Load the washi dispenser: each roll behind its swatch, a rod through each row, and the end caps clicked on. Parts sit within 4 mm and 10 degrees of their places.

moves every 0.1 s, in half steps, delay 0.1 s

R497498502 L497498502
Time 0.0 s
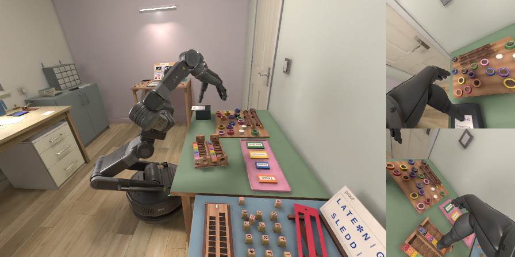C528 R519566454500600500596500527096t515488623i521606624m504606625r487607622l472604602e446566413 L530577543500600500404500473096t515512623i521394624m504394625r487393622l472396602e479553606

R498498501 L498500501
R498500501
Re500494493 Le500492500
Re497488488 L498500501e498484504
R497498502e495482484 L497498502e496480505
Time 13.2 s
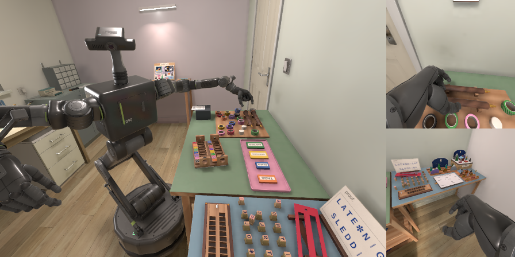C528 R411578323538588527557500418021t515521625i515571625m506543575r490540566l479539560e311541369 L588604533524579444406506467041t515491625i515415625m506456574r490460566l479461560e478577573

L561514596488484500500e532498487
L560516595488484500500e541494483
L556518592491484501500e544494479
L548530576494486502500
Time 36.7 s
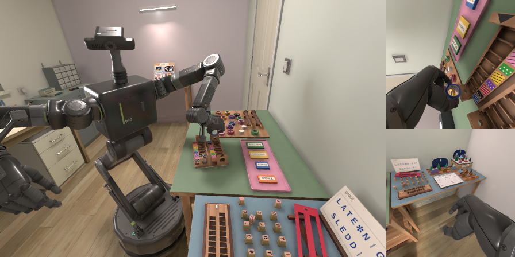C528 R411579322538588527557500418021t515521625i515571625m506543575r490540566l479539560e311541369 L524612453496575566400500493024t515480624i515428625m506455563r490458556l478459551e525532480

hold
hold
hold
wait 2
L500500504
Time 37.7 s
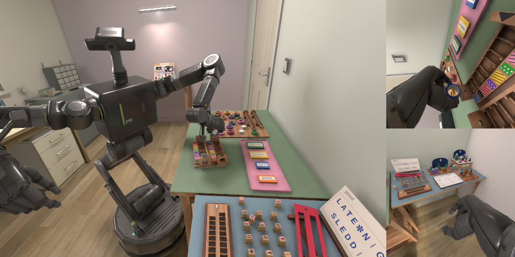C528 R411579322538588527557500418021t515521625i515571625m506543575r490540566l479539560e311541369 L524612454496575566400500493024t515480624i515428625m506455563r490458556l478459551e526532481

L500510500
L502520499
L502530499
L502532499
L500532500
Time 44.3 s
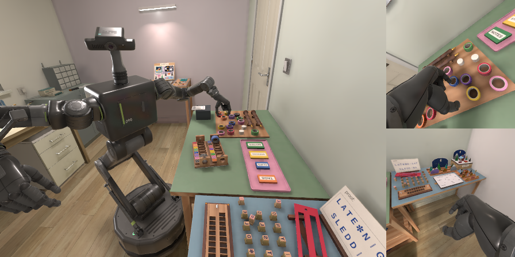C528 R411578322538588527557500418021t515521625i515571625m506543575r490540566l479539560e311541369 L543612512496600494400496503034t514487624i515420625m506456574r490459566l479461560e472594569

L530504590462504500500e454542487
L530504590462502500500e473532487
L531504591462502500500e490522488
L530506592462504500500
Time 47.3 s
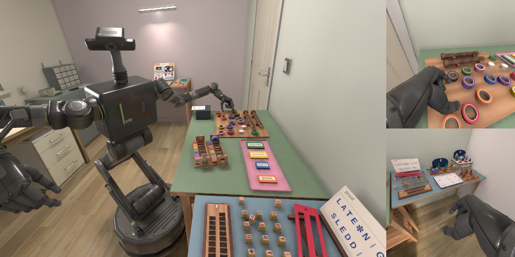C528 R411578322538588527557500418021t515521625i515571625m506543575r490540566l479539560e311541369 L559623557493575435401500510034t514487624i515420625m506456574r490459566l479461560e467601566

L566496529
L555522524
L533536515
L513536506e512494497
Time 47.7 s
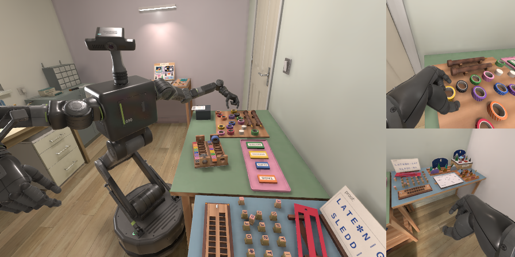C528 R411578322538588527557500418021t515521625i515571625m506543575r490540566l479539560e311541369 L570621562493575434401500511034t514487624i515420625m506456574r490459566l479461560e480593566

L503528501e501496502
L499516498
L501506497
hold
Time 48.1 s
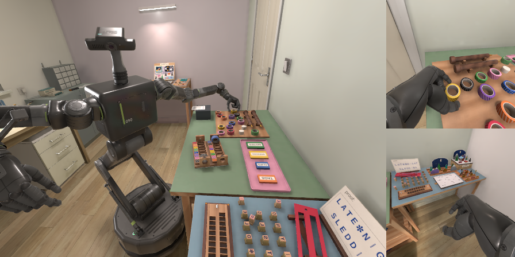C528 R411578322538588527557500418021t515521625i515571625m506543575r490540566l479539560e311541369 L571627563493575435401500510034t514487624i515420625m506456574r490459566l479461560e482593565

hold
hold
Lt500497500i500503500
Lt500495500i500505500
Li500505500
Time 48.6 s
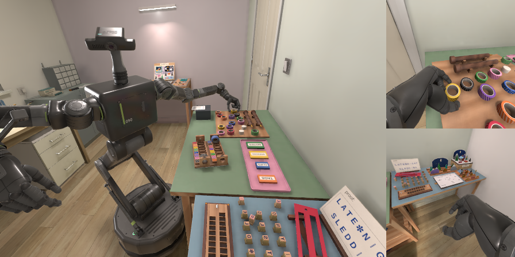C528 R411578322538588527557500418021t515521625i515571625m506543575r490540566l479539560e311541369 L572627563493575435401500510032t515486624i515421625m506456574r490459566l479461560e482593565

Lt500496500i500505500
Lt500496500i500506500
Lt500496500
Lt501498500
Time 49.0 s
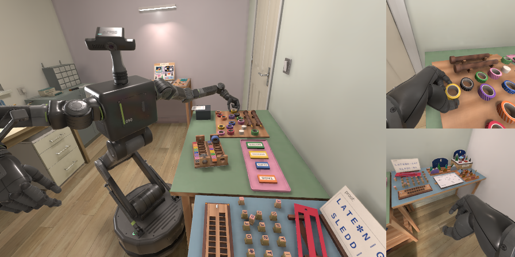C528 R411578322538588527557500418021t515521625i515571625m506543575r490540566l479539560e311541369 L572627563493575435401500510025t515482625i515427626m506456574r490459566l479461560e482593565

Lt501492499i501508498m500500498r500500498l500499498
Lt501486497i502514496m500500497r500500497l500500497
Lt501484497i502515497m500500497l501500497
Lt501483497i502516497m500500497r500500497l501500497
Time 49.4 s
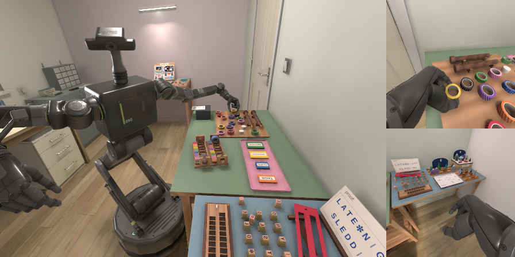C528 R411578322538588527557500418021t515521625i515571625m506543575r490540566l479539560e311541369 L572627563493575435401500510024t515481624i515428625m506456571r490459564l479461557e482593565

Lm500500497r500500497
L501494497m500500497l500500498
L501482497m500500497r500500497l500500498
L500464496
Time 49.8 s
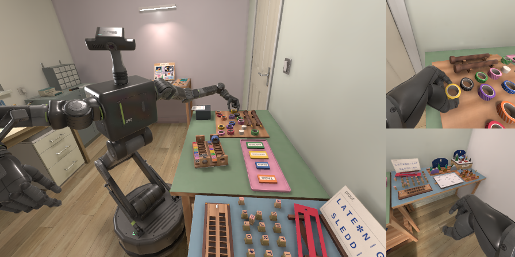C528 R411578322538588527557500418021t515521625i515571625m506543575r490540566l479539560e311541369 L572627563493575435401500510024t515481624i515428625m506456568r490460561l479461555e482593565

L495442482504500500500m500500497r500500497l500499498
L487428461512500500500
L477438429519498500500m500500497r499499498l500499498
L468460404526498500500
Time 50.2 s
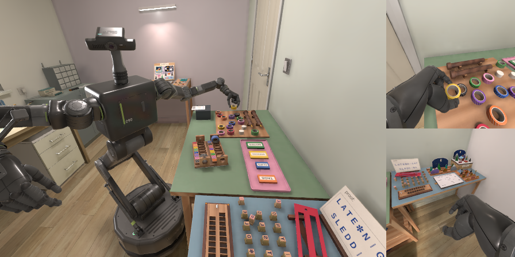C528 R411578322538588527557500418021t515521625i515571625m506543575r490540566l479539560e311541369 L570615558494579439401500510024t515481624i515428625m506456565r491460558l479460552e478591568

L463478389531498500500e444500516
L462484384532498499500m500499499r500499499l500499499e461494513
L464488386531496500500e479486511
L464490386531496500500e499472510
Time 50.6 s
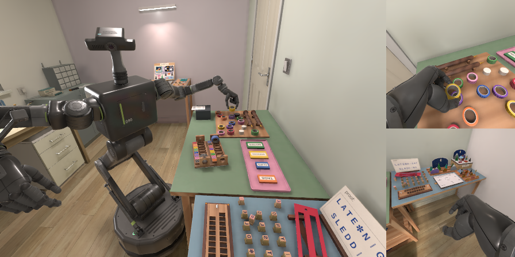C528 R411578322538588527557500418021t515521625i515571625m506543575r490540566l479539560e311541369 L563611537495590457400498507024t515481624i515428625m506456563r490459557l478459551e468590572

L461490382533498500500r500498499e519466507
L462490384533498500500e540460503
L464490383533496500500e567456493
L464492383533496500500e588446485
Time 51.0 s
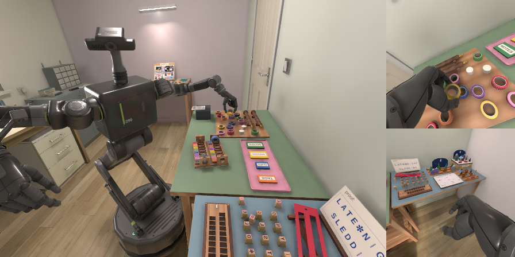C528 R411578322538588527557500418021t515521625i515571625m506543575r490540566l479539560e311541369 L555610515496598479400497504024t515481624i515428625m506455563r490457556l478459551e471584573

L465490388533496500500e608434470
L464492386533498500500e628418448
L465492388533496500500e640408421
L464492386533496500500
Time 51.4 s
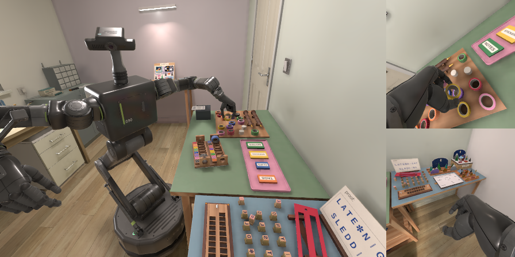C528 R411578322538588527557500418021t515521625i515571625m506543575r490540566l479539560e311541369 L547609493497600503400497502024t515481624i515428625m506455563r490457556l478459551e492570567

L464492386533496500500
L464494386533498500500
L465492385533498500500e596414314
L465492385533496500500e570428300
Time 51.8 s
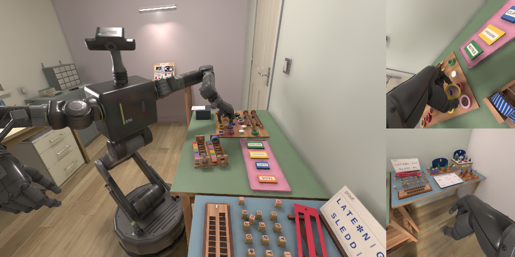C528 R411578322538588527557500418021t515521625i515571625m506543575r490540566l479539560e311541369 L539607468497596529400497498024t515481624i515428625m506455563r490457556l478459551e524547531

L464492386533496500500e540432297
L461494385533498500500e512436298
L462492387533498500500e482430303
L462496391531498500500e464452315
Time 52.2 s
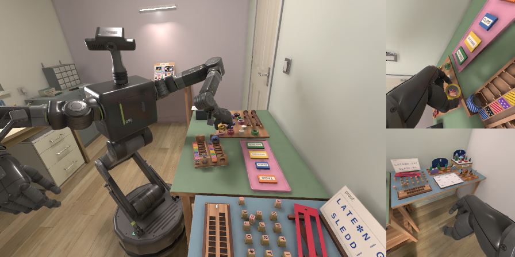C528 R411579322538588527557500418021t515521625i515571625m506543575r490540566l479539560e311541369 L531605446496586551400498495024t515481624i515428625m506455563r490457556l478459551e527533490

L466510405525498498500e461484347
L474526424519498500500e458500373
L485536457512500500500e471510417
L495534484e489518460
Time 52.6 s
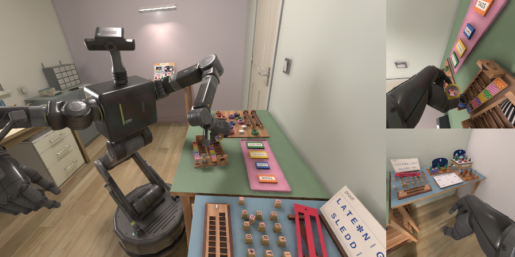C528 R411579322538588527557500418021t515521625i515571625m506543575r490540566l479539560e311541369 L526609430496577564400500493024t515481624i515428625m506455563r490457556l478459551e520531464

L500522500e501514490
L502510503498500501500e502506499
L501498502
hold
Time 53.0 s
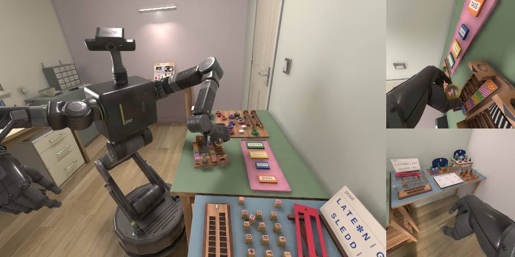C528 R411579322538588527557500418021t515521625i515571625m506543575r490540566l479539560e311541369 L526612430495577563400500493024t515481624i515428625m506455563r490457556l478459551e520533463

hold
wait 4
L499498506
hold
L500498504
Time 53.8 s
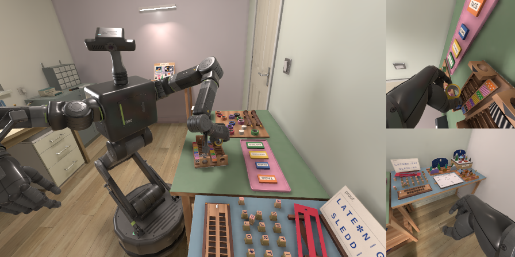C528 R411579322538588527557500418021t515521625i515571625m506543575r490540566l479539560e311541369 L526612430496577563400500493024t515481624i515428625m506455563r490457556l478459551e520533463

hold
hold
L501510502
L501520502
L501530502
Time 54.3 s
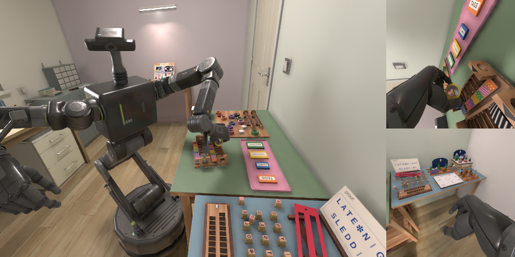C528 R411579322538588527557500418021t515521625i515571625m506543575r490540566l479539560e311541369 L526614430496577563400500493024t515481624i515428625m506455563r490457556l478459551e520533463

L501530502
L501530502
L500526500500500500500
L500518500
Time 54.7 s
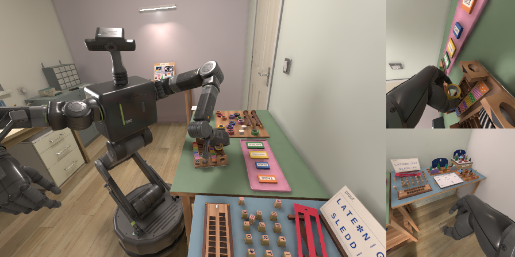C528 R411579322538588527557500418021t515521625i515571625m506543575r490540566l479539560e311541369 L526620430495577564400500493024t515481624i515428625m506455563r490457556l478459551e521538461

L501510502
L500504504
L500502507502500499500
L500502504510500501500
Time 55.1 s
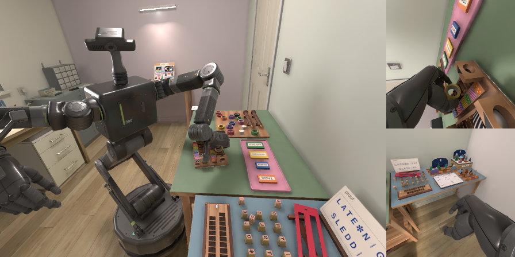C528 R411579322538588527557500418021t515521625i515571625m506543575r490540566l479539560e311541369 L526622430495577564400500493024t515481624i515428625m506455563r490457556l478459551e521540461

L500504500517500501500
L500508496525500503500
L500508496527500502500
L500508496517500501500
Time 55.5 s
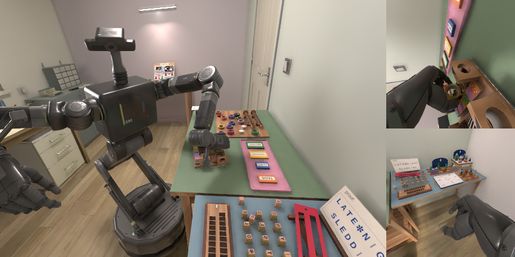C528 R411579322538588527557500418021t515521625i515571625m506543575r490540566l479539560e311541369 L526623430495566575400500493024t515481624i515428625m506455563r490457556l478459551e518544454

L500506500
L501506502497500499500
L501506502
L499504503496500500500
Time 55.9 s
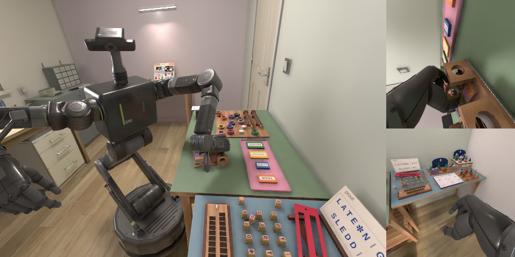C528 R411579322538588527557500418021t515521625i515571625m506543575r490540566l479539560e311541369 L526625430495564576400500493024t515481624i515428625m506455563r490457556l478459551e518545452

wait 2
L501498502
hold
Lt500492499i501508499
Lt500499500i500500501
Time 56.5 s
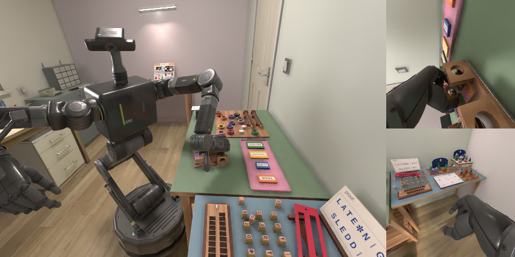C528 R411579322538588527557500418021t515521625i515571625m506543575r490540566l479539560e311541369 L526625430494565575400500493024t515481624i515428626m506455563r490457556l478459551e518545453

Lt500501500i500499500
Lt500502500i500499500
Lt500502500i500499499
Lt500503500i500498500
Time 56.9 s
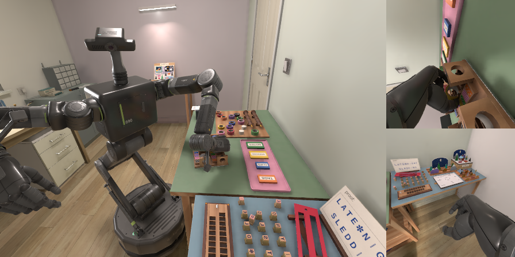C528 R411579322538588527557500418021t515521625i515571625m506543575r490540566l479539560e311541369 L526625430494565575400500493027t515483625i515426626m506455563r490457556l478459551e518545453

Lt500505500i500493500m500501504r500502504l500501503
Lt500504500i500494500m500501506r500501503
Lt500502500m500500507r500502507l501502506
Lm500500506r500501504l500501504
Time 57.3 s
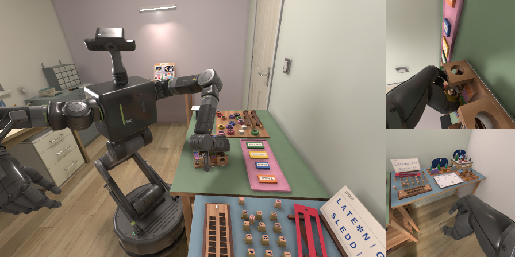C528 R411579322538588527557500418021t515521625i515571625m506543575r490540566l479539560e311541369 L526625430494565575400500493034t515487625i515420626m506456567r490458559l478460553e518545453

Lm500500505r500500504l500500502
Lr500500502l500500502
L499490503m500500502r500500502l501501503e495490496
L499478503
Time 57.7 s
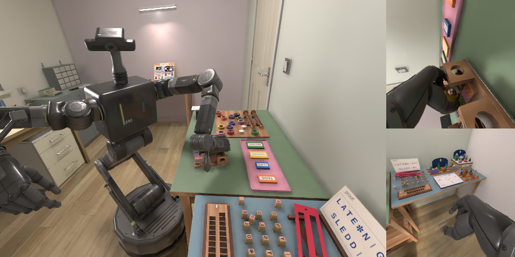C528 R411579322538588527557500418021t515521625i515571625m506543575r490540566l479539560e311541369 L526625430494565575400500493035t515487625i515419626m506456573r490459564l478461557e518545453

L501466502m500500501r500500502
L499462503r500501501
L501468502r500501501
hold
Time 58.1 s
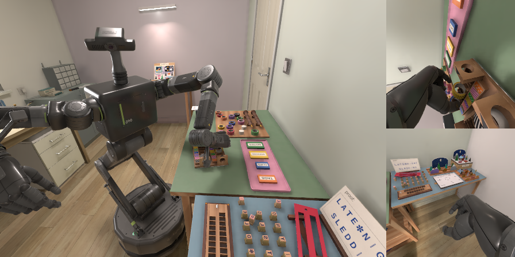C528 R411579322538588527557500418021t515521625i515571625m506543575r490540566l479539560e311541369 L526619430494566575400500493035t515487625i515419626m506456574r490459566l479461560e518541454

hold
hold
R499496503 L499496503
R499484503e497486502 L499484503e509512511
R499466506499500498500e497468502 L499466503499500498500e512512523
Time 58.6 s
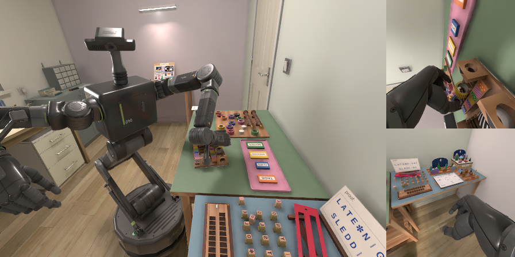C528 R411579322538588527557500418021t515521625i515571625m506543575r490540566l479539560e311541369 L526617430494565575400500493035t515487625i515419626m506456574r490460566l479461560e518540455

R499450506e496454500 L499452503e504492521
R499444506e496452498 L499446503e493470511
R498444501e498452494 L499446503e490460506
R502454499e498454494 L501456502e489462505
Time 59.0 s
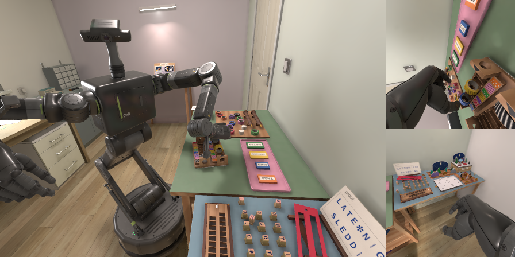C528 R411568322539588527557499418021t515521625i515571625m506543575r490540566l479539560e310533369 L526607430495566575400501493035t515487625i515419626m506456574r490460566l479461560e519538459

R504470500e500456493 L501472502e487470499
R506486501501500502500e501468494 L501488502501500502500
L501498502
hold
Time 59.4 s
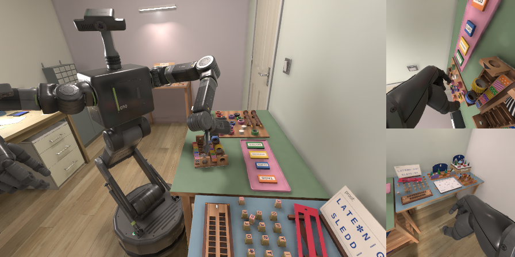C528 R411564322538588527557500418021t515521625i515571625m506543575r490540566l479539560e311524368 L526603430494565576400500493035t515487625i515419626m506456574r490460566l479461560e517532459

R501496502
hold
hold
L502498518496502500500e505482516
